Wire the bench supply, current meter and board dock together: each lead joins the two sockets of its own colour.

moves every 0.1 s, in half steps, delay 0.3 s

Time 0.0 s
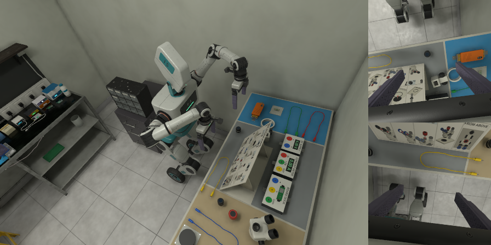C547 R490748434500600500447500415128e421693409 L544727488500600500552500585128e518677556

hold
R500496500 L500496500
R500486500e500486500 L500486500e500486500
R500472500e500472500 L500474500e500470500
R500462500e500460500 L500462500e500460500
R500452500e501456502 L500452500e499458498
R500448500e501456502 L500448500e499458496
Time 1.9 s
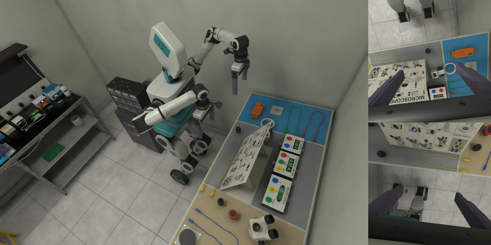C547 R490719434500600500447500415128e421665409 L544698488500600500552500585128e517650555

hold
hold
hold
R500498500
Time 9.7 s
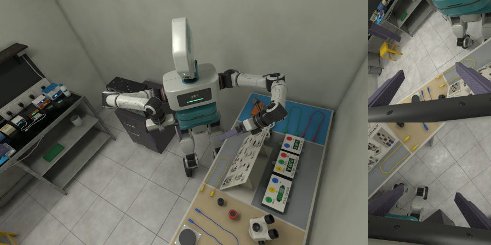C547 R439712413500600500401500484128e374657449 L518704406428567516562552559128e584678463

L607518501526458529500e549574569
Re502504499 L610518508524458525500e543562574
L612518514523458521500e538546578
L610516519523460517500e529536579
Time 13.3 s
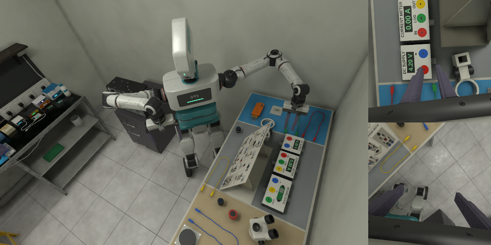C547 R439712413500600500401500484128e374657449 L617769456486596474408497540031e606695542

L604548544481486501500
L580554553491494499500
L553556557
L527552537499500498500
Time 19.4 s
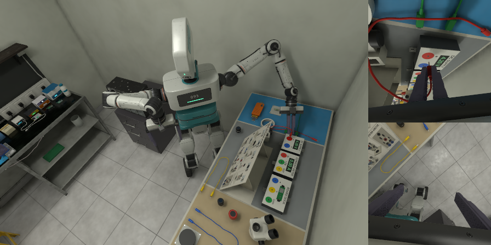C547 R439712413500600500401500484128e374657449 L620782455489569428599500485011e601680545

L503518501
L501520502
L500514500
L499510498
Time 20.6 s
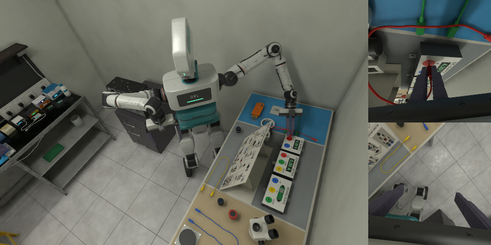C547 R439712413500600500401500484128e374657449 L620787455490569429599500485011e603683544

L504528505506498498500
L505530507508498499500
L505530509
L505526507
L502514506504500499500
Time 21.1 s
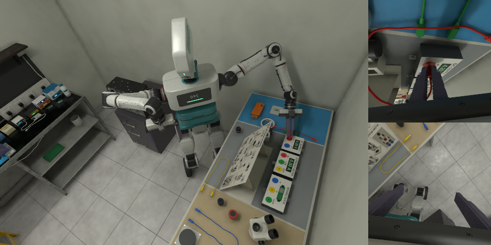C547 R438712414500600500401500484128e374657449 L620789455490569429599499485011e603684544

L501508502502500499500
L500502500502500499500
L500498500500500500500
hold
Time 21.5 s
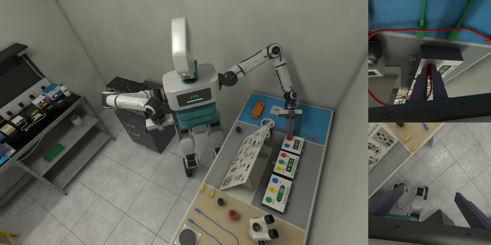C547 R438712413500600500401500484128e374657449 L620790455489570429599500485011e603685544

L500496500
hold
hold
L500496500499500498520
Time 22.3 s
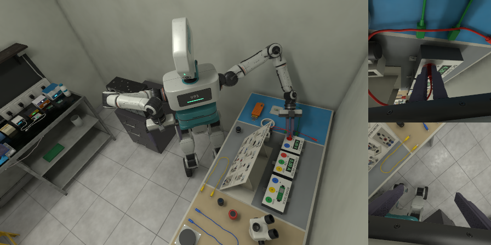C547 R439712413500600500401500484128e374657449 L620790455490570429599499485011e603685544

hold
L501492508
L503474526
L506454545
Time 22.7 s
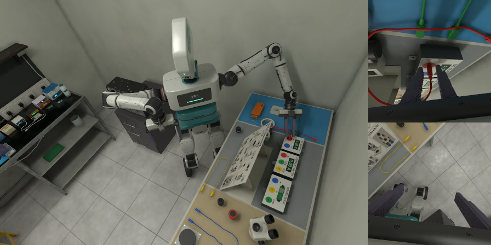C547 R439712413500600500401500484128e374657449 L620789455490569429599499485031e603684544

L510436560e461446538
L517420556
L530406536
L544400503
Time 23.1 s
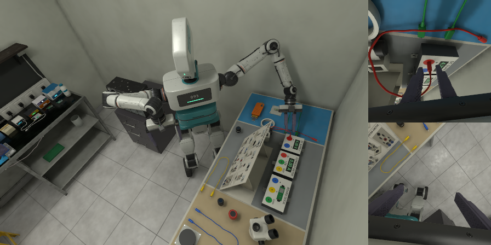C547 R439712413500600500401500484128e374657449 L621782462490569429599499485031e600679547

L557402475
L564410476513508489500
L567420503534520470500
L558440534550534458500
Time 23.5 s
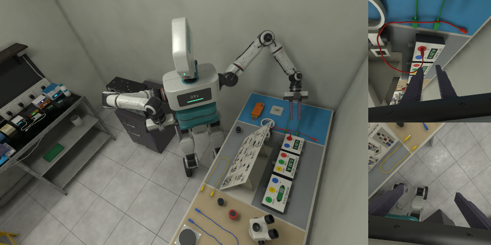C547 R439712413500600500401500484128e374657449 L629761467490570429599499485031e592666550

L543470559559546457500
L532494575559556463500
L526506582558564472500
L523514583551572481500e511506477
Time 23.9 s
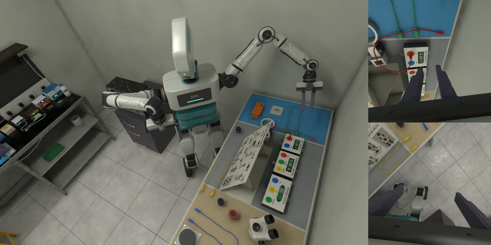C547 R439712413500600500401500484128e374657449 L642746470497588453592484464031e587652536

L518522583539580490500e523524511
L514540565523584493500
L504562528506588493500
L499574485491586486500
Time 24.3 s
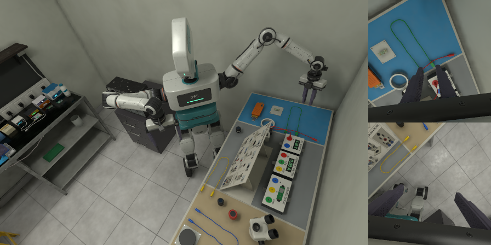C547 R439712413500600500401500484128e374657449 L647748487501600492558492419031e586647524

L503572456478582476500
L508564441473578463500
L510560434473570450500
L508552437477556449500
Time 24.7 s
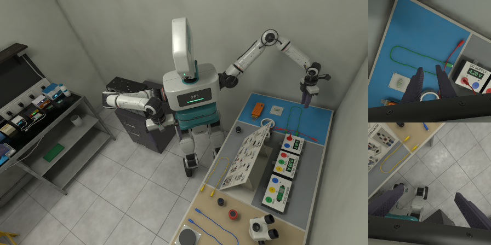C547 R439712413500600500401500484128e374657449 L648761490506599491497491400031e591655532

L507542450483538455500
L506536459490526461500
L504532460491522465500e516486387
L506536453491520469500e522512394
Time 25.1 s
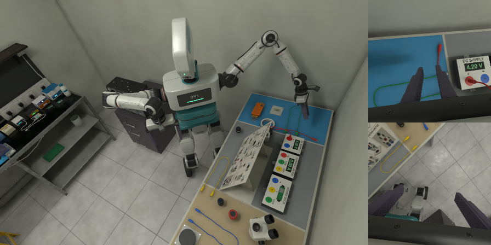C547 R439712413500600500401500484128e374657449 L650773479526591468450484415031e593661539

L515552448494514472500e533542405
L516560447497508480500e533558423
L513552461e526552454
L509534478e516536481
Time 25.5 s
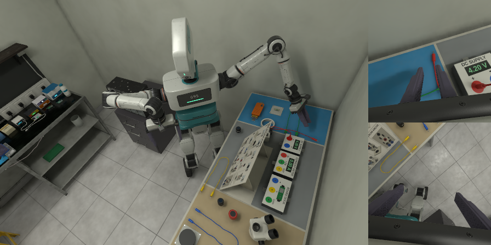C547 R439712413500600500401500484128e374657449 L651782468543579455432496427031e597659519

L505514490e509518495
L501504497e504506499
hold
hold
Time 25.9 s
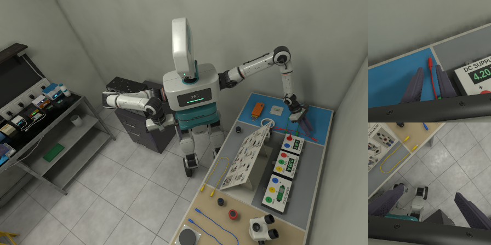C547 R439712413500600500401500484128e374657449 L654792460547575454430500429031e603670508

L506504493497502497500
L513508484493504494500
L520512480489504489500
L523516476485506484500
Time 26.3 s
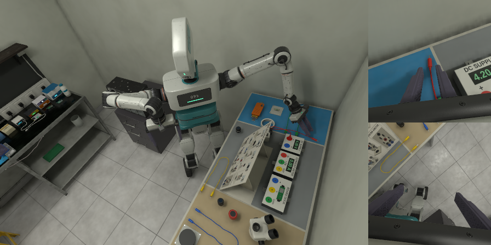C547 R439712413500600500401500484128e374657449 L654792460547575453430500429031e603670507

L523524476484506485500
L520530480488504490500
L514528486493502494500
L507520491
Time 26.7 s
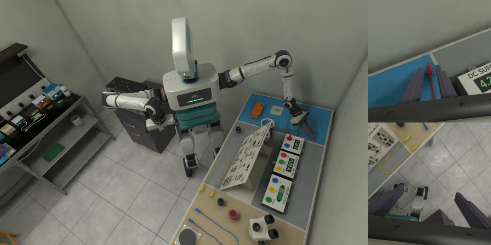C547 R439712413500600500401500484128e374657449 L659795455551566445427500432031e606678510

L503510497
hold
hold
L498500501500500500469
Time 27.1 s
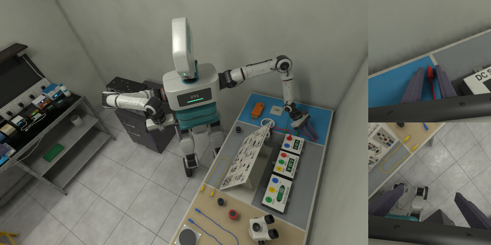C547 R439712413500600500401500484128e374657449 L661801453553562442426500433031e610689515

hold
L500500500
hold
hold
hold
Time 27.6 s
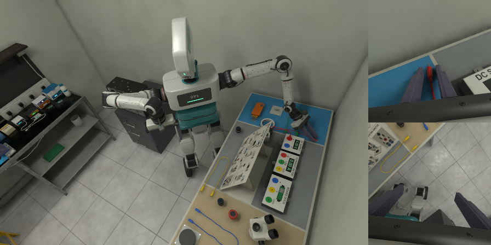C547 R439712413500600500401500484128e374657449 L661801453553561442426500433023e610689515

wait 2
L500480500502502499500
L502458499505508496500
L510430498519524487500e477426466
L517414500533542475500e467412463
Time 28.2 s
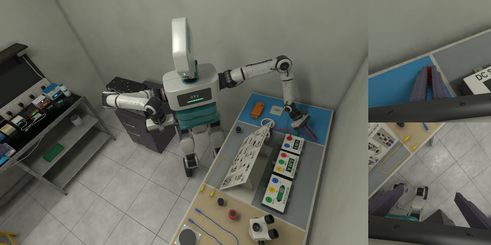C547 R439712413500600500401500484128e374657449 L661801453553561442426500433011e610689515

L518408497543560467500e463414475
L514414491546570464500e465430485
L495440476545572462500
L476466460543576460500
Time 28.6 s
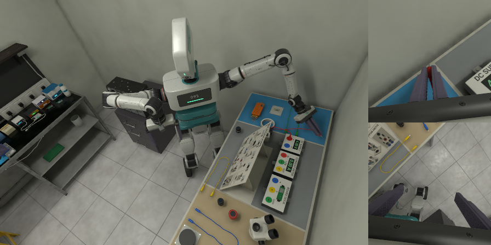C547 R439712413500600500401500484128e374657449 L663787453549564441416516448011e605675509

L465488453539578462500
L462500455535580461500e483494449
L459502458531582463500e484496452
L457496459526584462500e485496461
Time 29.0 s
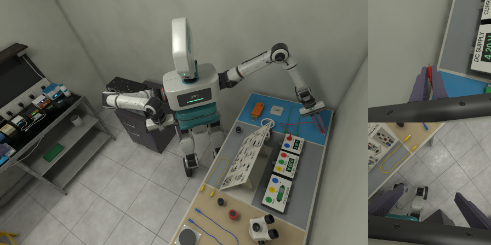C547 R439712413500600500401500484128e374657449 L662773446535573441416552516011e598663504

L454490464522584462500e486492475
L453486466520584463500e492490495
L454480468516586462500e493488503
L453476471514586463500e489488498
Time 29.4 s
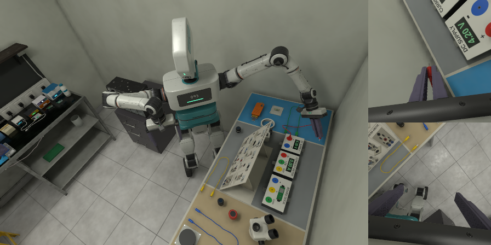C547 R439712413500600500401500484128e374657449 L653773437520579441462561569011e595662494

L449474472509586462500e489486500
L444476476506588464500
L439482480499588464500
L438490483496588465500
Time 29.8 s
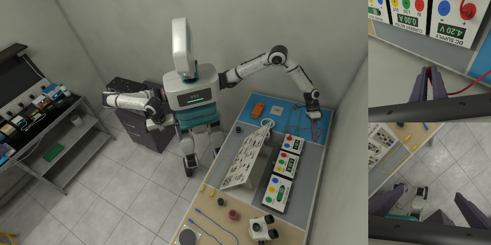C547 R439712413500600500401500484128e374657449 L642768430505582443529553579011e592659493

L433502487493588464500e506502515
L428514491490586463500
L423526495485586465500
L424536496481586467500e523524515
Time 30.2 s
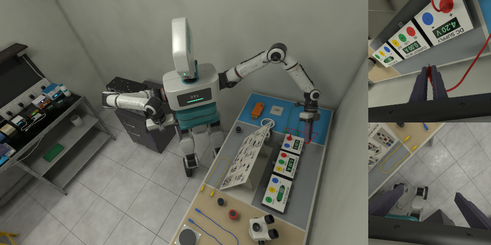C547 R439712413500600500401500484128e374657449 L629765426490582444584537539011e592657496

L425548500480580469500e516526492
L429556503482568475500e517530487
L449554502487544483500e517532487
L473546502493520492500e512526487
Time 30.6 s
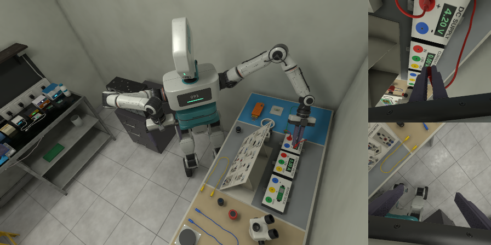C547 R439712413500600500401500484128e374657449 L615770425477581445597516484011e595660499

L490526502497506497500e505514492
hold
hold
hold
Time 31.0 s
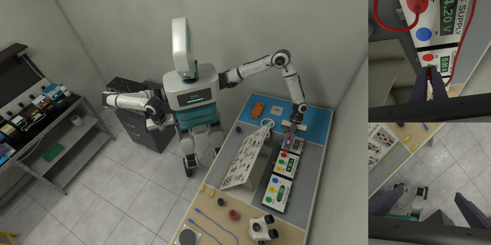C547 R439712413500600500401500484128e374657449 L603782426469579447586500450011e599667496

L502510499
L501518497
L501518497
L502514499
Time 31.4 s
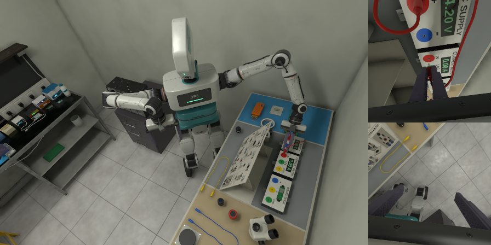C547 R439712413500600500401500484128e374657449 L603782426469579447586500450011e599667496

L500510500
L500510500
L501512502501502497500
L501514504
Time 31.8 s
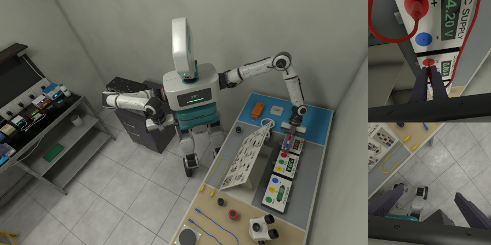C547 R439712413500600500401500484128e374657449 L603786425469579447586500450011e600670495

L501516504502500499500
L504522505504498499500
L505524509506500498500
L508528510507500497500
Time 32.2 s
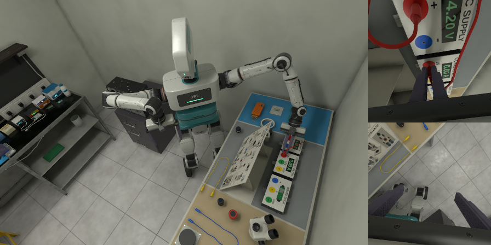C547 R439712413500600500401500484128e374657449 L603788425469579447586499449011e601672495

L508528510
L506520511
L505514507504498499500
L501506504502498499500
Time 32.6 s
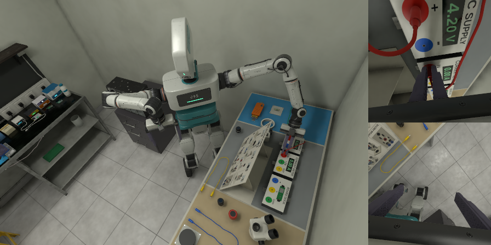C547 R438712413500600500401500484128e374657449 L603790425469579448586500448011e602674494

L500502500502498499500
L500496500500500500500
L500496500
hold
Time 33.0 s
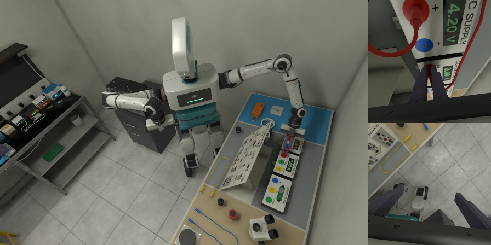C547 R439712413500600500401500484128e374657449 L603790425469579447586500449011e602674495

hold
L499496498500500500520
hold
hold
hold
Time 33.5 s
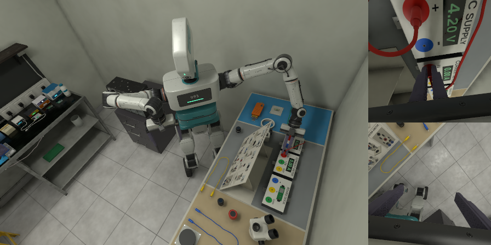C547 R439712413500600500401500484128e374657449 L603790425469579447586500449011e602674495

hold
hold
L505492509
L511472519
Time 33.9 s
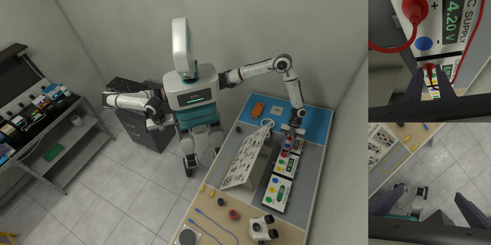C547 R439712413500600500401500484128e374657449 L603789425469579447586500449031e601673495

L518450532
L524432542
L520416537
L511404519
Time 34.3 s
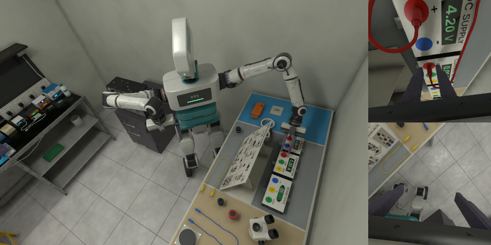C547 R439712413500600500401500484128e374657449 L604788426469579447586500449031e601671496

L498416488
L490448455
L482472447
L475482469
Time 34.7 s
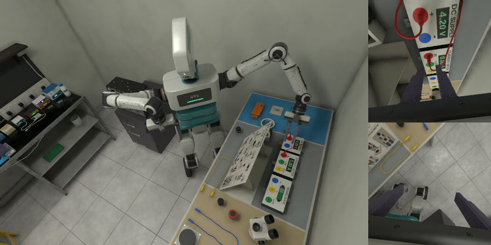C547 R439712413500600500401500484128e374657449 L608772434469579447586499449031e594658502

L477484489
L486490497
hold
hold
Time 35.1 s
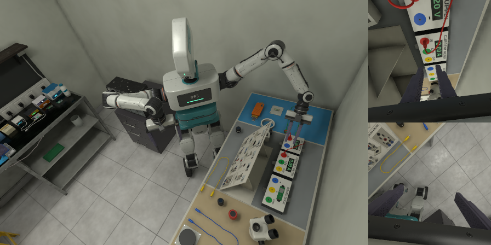C547 R439712413500600500401500484128e374657449 L605761426469579448586500449031e589653497

hold
L502500499
L503502490496496501500
L503506473493490503500
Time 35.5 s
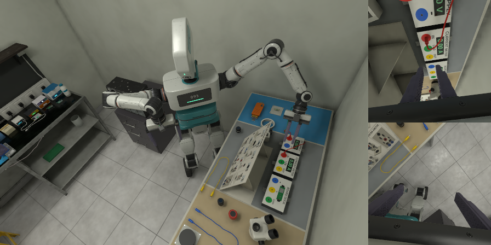C547 R439712413500600500401500484128e374657449 L603759425469579447586500449031e588652498

L505508456489484504500
L509508439486478507500
L518506427483470511500
L527504419481462513500
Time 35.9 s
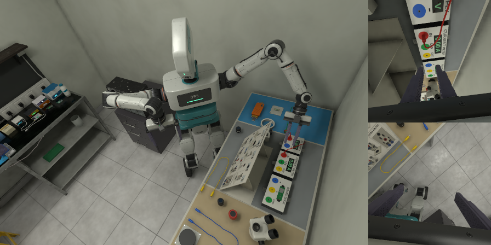C547 R439712413500600500401500484128e374657449 L604760421471577443588499453031e589653498

L536500418481454518500
L548496422481446524500e548570531
L563496434483438530500
L576500452485434535500
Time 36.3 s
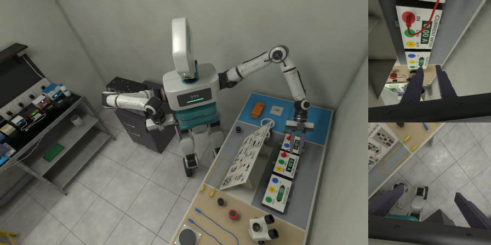C547 R439712413500600500401500484128e374657449 L608762405480566428597503476031e596661500

L586506474489430540500
L592514500494428547500
L591524526498428552500e524596557
L584534548501430555500e517600562
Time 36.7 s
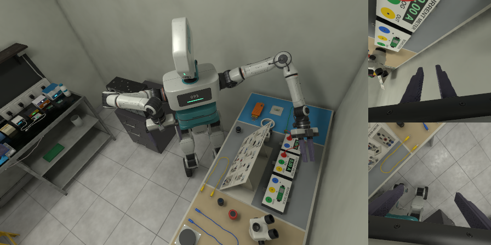C547 R439712413500600500401500484128e374657449 L622762392502555417594526520031e605677506

L574542566503436559500e508592561
L559546578505442558500e498580558
L542544583505448558500e494572553
L526542582505456554500e488564549
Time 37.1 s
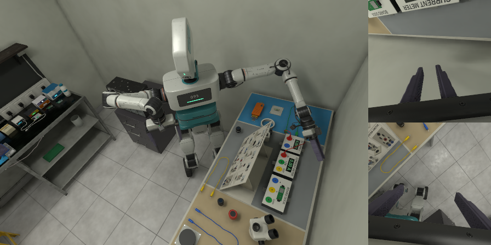C547 R439712413500600500401500484128e374657449 L638766397521559422561554558031e611697517

L515538580506464549500e485554546
L506528568503470542500e485542540
L502524557503476535500
L499516543502484527500
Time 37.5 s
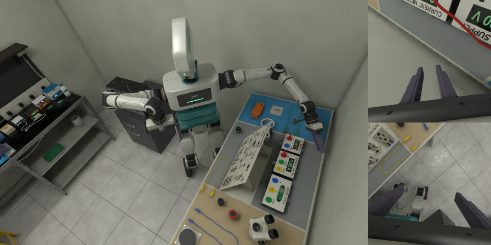C547 R439712413500600500401500484128e374657449 L648776415521572433507567574031e609713529

L498510529500490517500
L499504513501494508500
L500502504501498502500
hold
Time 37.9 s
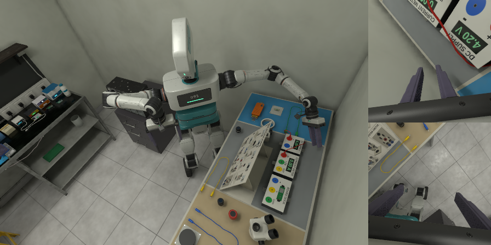C547 R439712413500600500401500484128e374657449 L649781428512577437474563573031e606721536

hold
hold
L497502514501498504500
L492502535504496511500
L484498559508492522500
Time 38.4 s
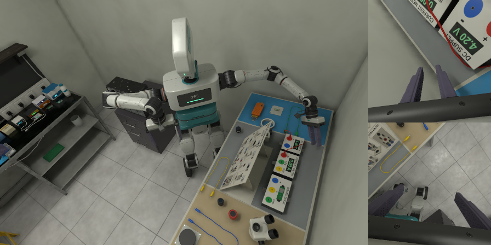C547 R439712413500600500401500484128e374657449 L649782430511577438471562573031e606722537

L472490579510484533500
L444486585514474544500
L420488583513468553500
L420496588505466558500e456532559
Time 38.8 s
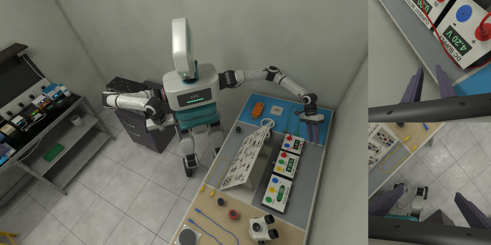C547 R439712413500600500401500484128e374657449 L647782437506580441464557573031e604725541

L436508597493466560500e434558563
L459518601481470563500e425576550
L480528599474476561500e434568529
L491536591473484553500
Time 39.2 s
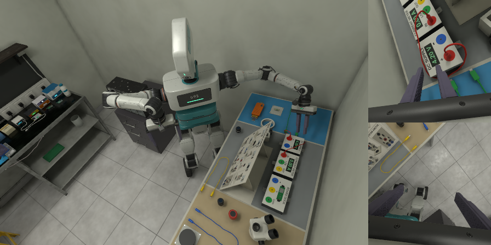C547 R439712413500600500401500484128e374657449 L634779453492584446436537567031e596731553

L496538574477490543500
L494538547488496526500
L495536521495498510500
L496522508
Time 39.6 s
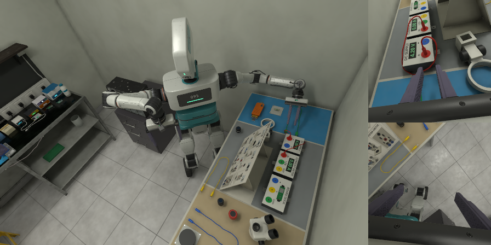C547 R439712413500600500401500484128e374657449 L627785477468563429412508547031e582744560

hold
hold
hold
L499504492498504501503
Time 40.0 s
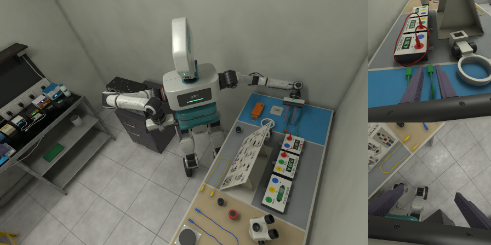C547 R439712413500600500401500484128e374657449 L626791483463554424410500544031e580748559

L495506487495506504500
L493508481491510505500
L490510478490514508500
L489514476486518509500
